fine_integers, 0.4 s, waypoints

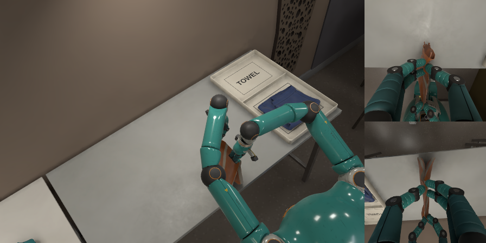R 464 39 1064, 19 1 -98, -1 100 0, 0, tips 0 -8 144, 12 8 146, -12 8 146. L 595 41 1062, -2 0 -100, 0 -100 0, 0, tips 0 8 144, 12 -7 146, -12 -6 146. Base. Camera -153 656 2367, 55 -32 -77, -57 -82 -7
46441,3931,106357,-101,29550,82,0,0,-814,14435,1151,841,14613,-1152,822,14604,59546,4070,106223,31410,74,-269,0,0,784,14417,1151,-664,14567,-1152,-624,14562,0,0,0

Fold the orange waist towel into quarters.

46270,3944,106427,-101,29549,82,0,0,-267,14211,1152,356,14401,-1151,338,14408,59415,4058,106325,31409,78,-262,0,0,-532,13759,1151,381,14124,-1151,367,14098,111,-1,0
